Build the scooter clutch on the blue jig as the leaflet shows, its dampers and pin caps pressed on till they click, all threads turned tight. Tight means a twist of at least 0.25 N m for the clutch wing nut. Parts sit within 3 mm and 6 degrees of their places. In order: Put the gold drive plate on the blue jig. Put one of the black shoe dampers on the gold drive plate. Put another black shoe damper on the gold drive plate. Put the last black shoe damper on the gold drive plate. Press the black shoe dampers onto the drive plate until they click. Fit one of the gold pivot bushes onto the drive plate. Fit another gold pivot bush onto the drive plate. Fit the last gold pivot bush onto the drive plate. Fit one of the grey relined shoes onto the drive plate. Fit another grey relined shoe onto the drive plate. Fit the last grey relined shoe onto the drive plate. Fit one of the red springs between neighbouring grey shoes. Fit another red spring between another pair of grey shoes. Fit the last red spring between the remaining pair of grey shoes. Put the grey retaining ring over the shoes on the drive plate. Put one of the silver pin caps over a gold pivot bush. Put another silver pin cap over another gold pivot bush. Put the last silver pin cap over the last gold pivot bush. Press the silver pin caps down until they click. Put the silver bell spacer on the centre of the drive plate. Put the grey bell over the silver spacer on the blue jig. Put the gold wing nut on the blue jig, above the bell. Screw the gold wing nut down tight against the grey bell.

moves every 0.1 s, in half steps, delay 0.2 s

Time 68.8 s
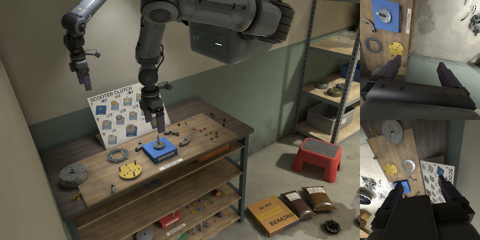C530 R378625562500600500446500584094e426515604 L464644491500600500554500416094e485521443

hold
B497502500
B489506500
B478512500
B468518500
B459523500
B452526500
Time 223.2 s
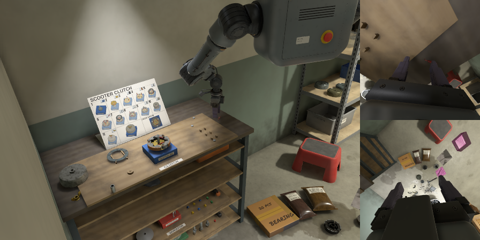C530 R703635662500600500598500521094e726525602 L544712628500600500544500590054e507617566

L519518519500502500500
L509510509
hold
L500500500
L498500500
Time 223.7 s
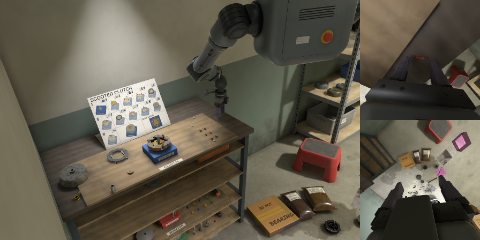C530 R704635662500600500598500521094e726525602 L548715631500600500546500589054e514617571

hold
hold
hold
L500514500
L498526500500502500500
L500528500
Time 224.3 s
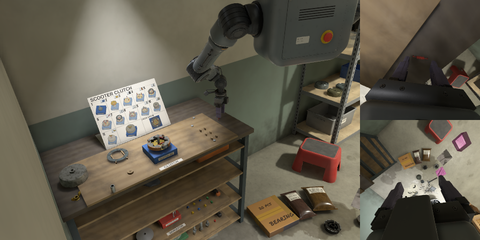C530 R703635662500600500598500521094e726525602 L547716631500600500546500589054e514617571

L500522500
L500512500
hold
hold
L500500502500500500496
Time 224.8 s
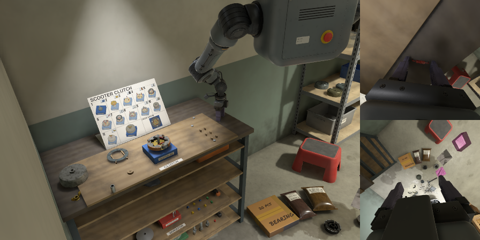C530 R703635662500600500598500521094e726525602 L547721631500600500547500588054e516618571

hold
hold
hold
L500500500500500500496
hold
L500500500500500500496
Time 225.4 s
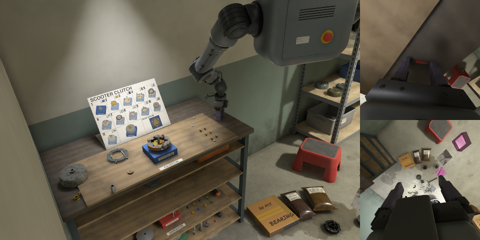C530 R703635662500600500598500521094e726525602 L547721631500600500547500588046e516618572

hold
L500500500500500500496
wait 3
L498482498
L492464494
L466460472500496500500
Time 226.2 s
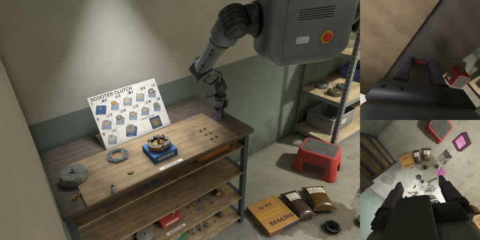C530 R704635662500600500598500521094e726525602 L547720631500600500547500588044e515617571

L439464446500490500500
L420468429500486498500
L415470422498486498500
L413470422498486500500
L413470424500486500500
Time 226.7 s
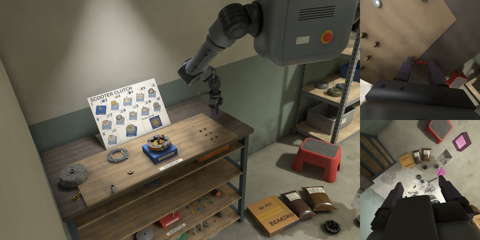C530 R703635662500600500598500521094e726526602 L533710619500600501540499592044e496615556

L411470422500486500500
L413468422498486500500
L413468424498486500500
L413470424500486500500
L413470424500486500500
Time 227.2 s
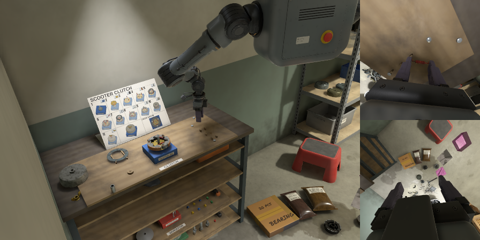C530 R704635662500600500598500521094e726526602 L507700596500600500526500597044e477603534

L415470424500486500500
L413468424500486498500
L413468422500486498500
L413468424500486500500
L415470424500486500500
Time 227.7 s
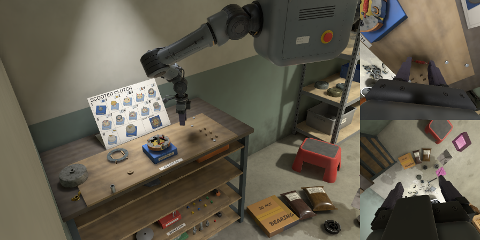C530 R704635662500600500598500521094e726526602 L485693577500600500514500599044e465580516

L413470424500486500500
L413474424500486500500
L416492429500486500500
L426514435500486500500
L451536455
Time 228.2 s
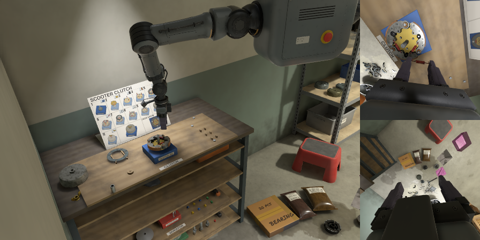C530 R703635662500600500598500521094e726526602 L459686554500600500499500600044e462555510

L473546476
L491542491
L498528498
L500514498
L500504500500498500500
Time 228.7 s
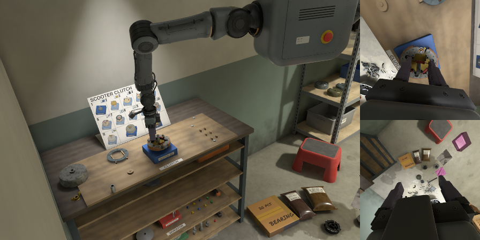C530 R704635662500600500598500521094e726525602 L452695548500600500496500600044e462561510

hold
hold
hold
L500500500
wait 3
L500502500
L498504500
L498506502
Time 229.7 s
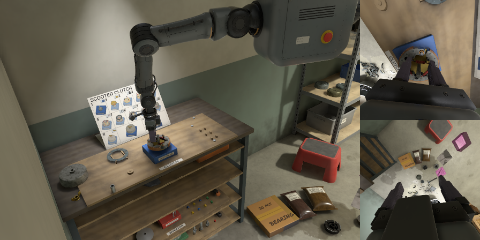C530 R703635662500600500598500521094e726525602 L452696548500600500495500600044e462562510

L498508502500502500500
L500510500
L500510500
L500508500
L500508500
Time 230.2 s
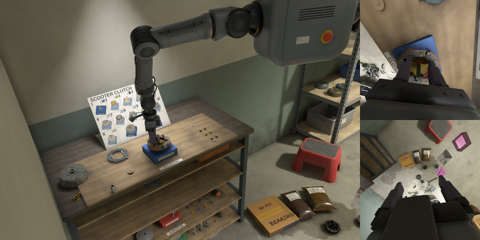C530 R704635662500600500598500521094e726525602 L452698548500600500496500600044e463565509

L500506500
hold
hold
L500500500500500500510
L500500500500500500507
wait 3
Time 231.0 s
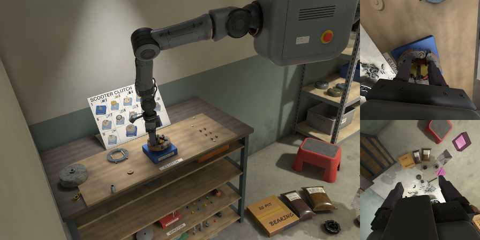C530 R704635662500600500598500521094e726525602 L452699548500600500496500600044e463566509

hold
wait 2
L500482500
L500466500
L498464500
L500472498
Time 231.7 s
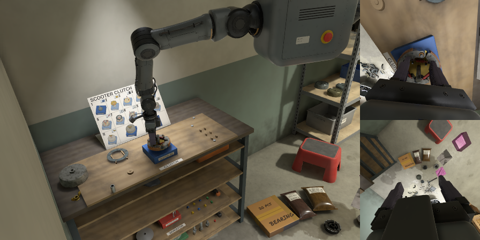C530 R704635662500600500598500521094e726525602 L452697548500600500496500600051e462562510

L502486498
hold
hold
L500500500
B500500501
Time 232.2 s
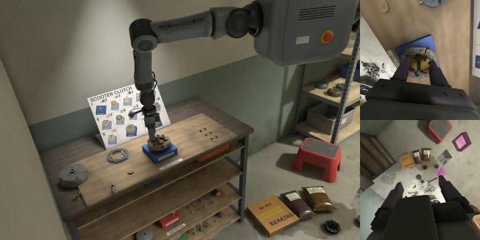C530 R704635662500600500598500521094e726525602 L452692547500600500496500600051e462558510

B503503509
B509509524
B515516541
B520522555
B522525563
B523526566
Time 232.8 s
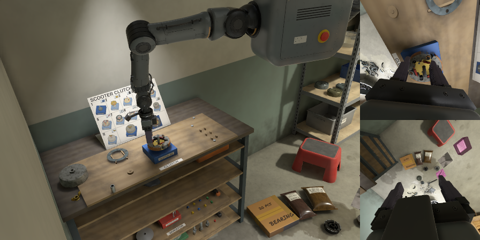C530 R680635676500600500595500532094e709526620 L443692534500600500485500599051e458558497

B523525564
B520522557
B516517546
B510511530
B504504513
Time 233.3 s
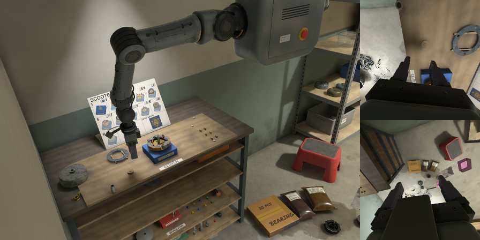C530 R632635695500600500586500551094e670525647 L430692506500600500464500593051e453558472

hold
hold
hold
hold
hold
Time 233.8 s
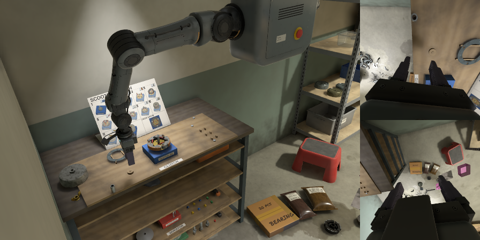C530 R625635697500600500584500554094e666525650 L430692501500600500461500592051e453558469

hold
L493506514
L484514531500498500496
L471524552500490500500
L460530568500482500500
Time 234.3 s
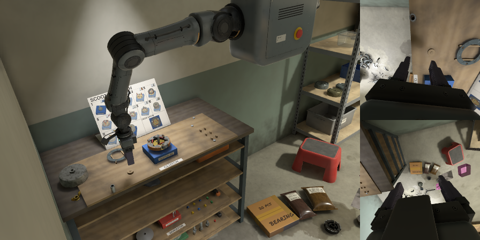C530 R624635697500600500584500554094e666526650 L428693504500600500460500592051e453562470

L455536583500478500500
L450540589500480502496
L452540589498480502500
L455538581498480500496
L464532566500486500500
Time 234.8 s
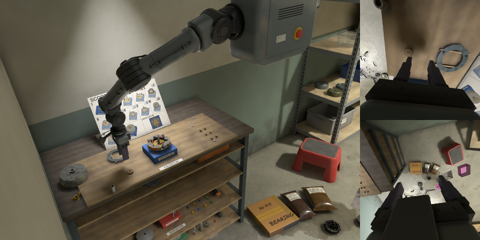C530 R624635697500600500584500554094e666525650 L415703526500600500444500583043e454588482

L475528547500490502496
L484522525
L493518514500498502496
L496510506
L498504500500500500500
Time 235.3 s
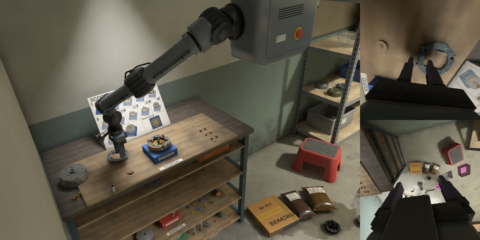C530 R624635698500600500584500554094e666525650 L409710537500600500437500578031e455598498

hold
hold
hold
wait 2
L502514502
L502528502
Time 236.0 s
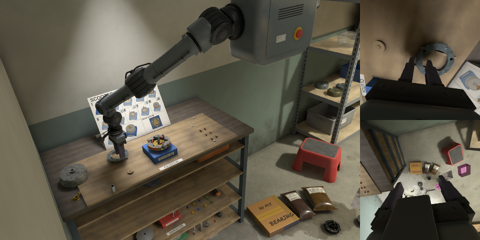C530 R624635697500600500584500554094e666525650 L409711537500600500437500578031e455599498

L504530502
L500522500
L500512498
L500504500
hold
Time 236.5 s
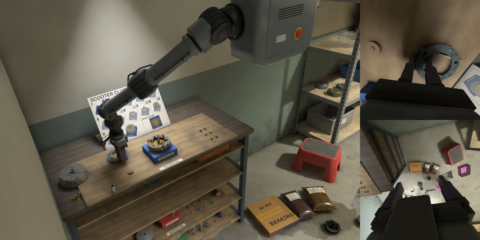C530 R624635697500600500584500554094e666525650 L410717538500600500437500578031e457602503

L500500500500500500469
hold
hold
hold
hold
hold
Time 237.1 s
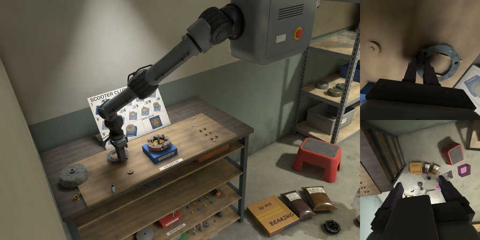C530 R624635697500600500584500554094e666525650 L410717538500600500437500578021e457602503

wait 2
R500496500 L500496500
R500484500e500484500 L500484500e500484500
R500474500e500472500 L498474500e500472502
R500474502e500472502 L498474502e500472504
L500488502
R500498498
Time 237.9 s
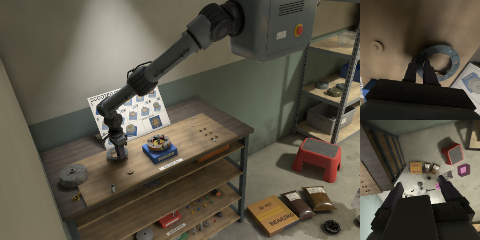C530 R624631698500600500584500554094e666521650 L410713538500600500437500578021e457598503

hold
hold
L500498500
L502498500
L514492501
L530482502
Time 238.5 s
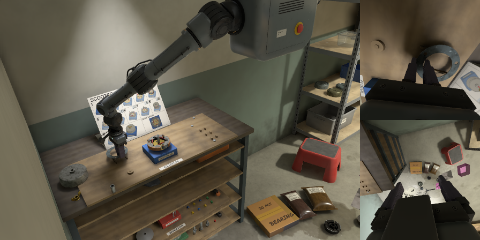C530 R624630697500600500584500554094e666521649 L410712538500600500437500578021e456597503

R500500500 L554466503500488500500
L576454509500474500500
L592448510500470500500
L599444512500472500500
L601440512500474498500
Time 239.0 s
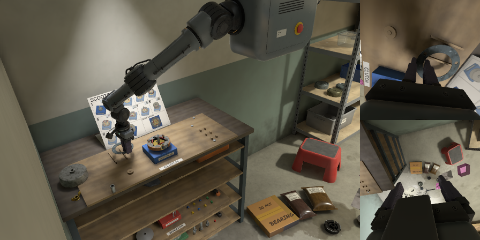C530 R624630697500600500584500554094e666521650 L426702539499600500426500567021e456591486

L601440512500474498500
L599442512500472498500
L602446510500472498500
L599470512500472500500
L594500510500472500500
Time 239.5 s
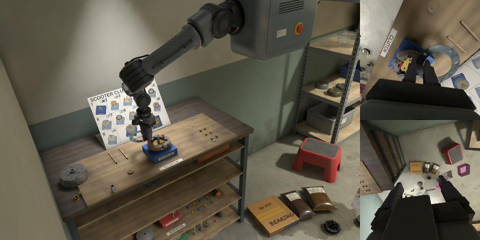C530 R624630697500600500584500554094e666521650 L451688542499600500412500548021e456583477

L566530508500482498500
L532546504
L508540503
L502528500
L500516500
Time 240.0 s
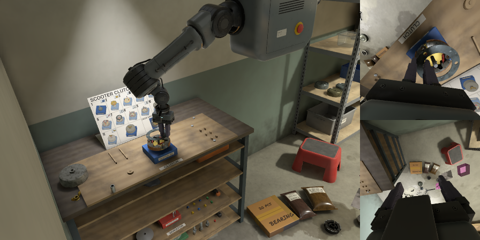C530 R624630697500600500584500554094e666521650 L468692544500600499406500534021e460591478

hold
hold
hold
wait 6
L500502502500498500500
L500506502
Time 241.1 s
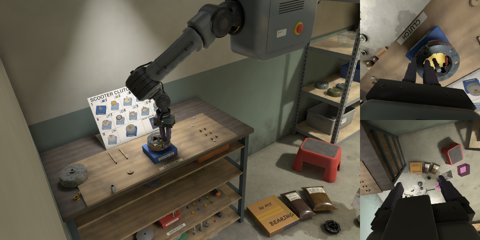C530 R624630697500600500584500554094e666521650 L469695544500600500406500534021e460592478

L500508502500498502500
L500510500
L500510500
L500508500
hold
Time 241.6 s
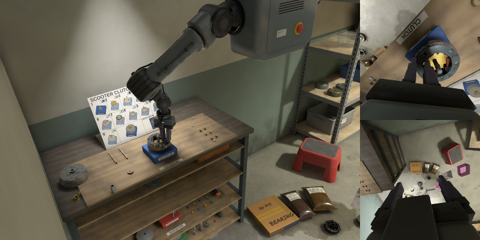C530 R624630697500600500584500554094e666521650 L469697545499600499405500532021e461593479

hold
hold
hold
L500500500502500498510
L500500500502500498507
L500500500500500500500
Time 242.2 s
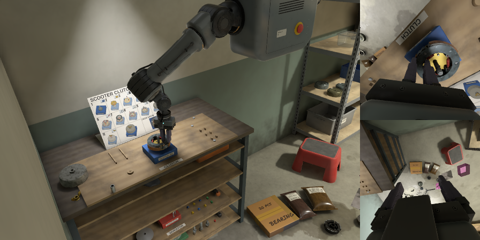C530 R624630697500600500584500554094e666521650 L469698544500600500405500532021e461593479

hold
hold
hold
hold
hold
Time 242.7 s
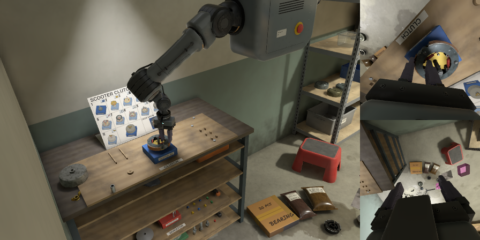C530 R624630697500600500584500554094e666521650 L469698544500600500405500533028e461593479

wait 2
L502480504
L507466512500502500500
L523480546500518500500
L543504581500536500500
L556520604500546500500
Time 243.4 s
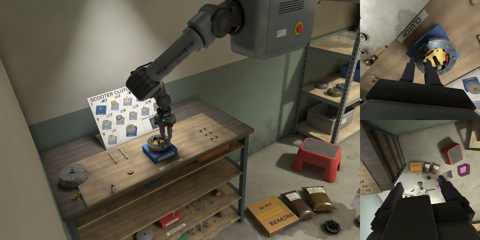C530 R624631697500600500584500554094e666521650 L471694548500600500407500538028e461595481

L557526608500550500500
L559528608500550500500
L559528610500548500500
L559528610500548500500
L559528608500548500500
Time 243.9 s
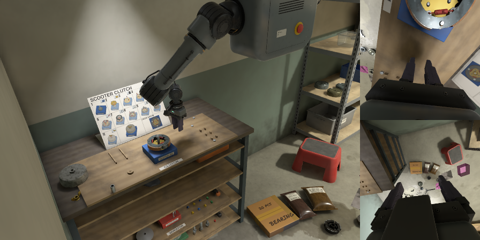C530 R624630697500600500584500554094e666521650 L486701578500600500434500575028e469612508

L558530604500550500500
L554528600502552502500
L545524583502540502500
L532522560500526500500
L520520535500512500500
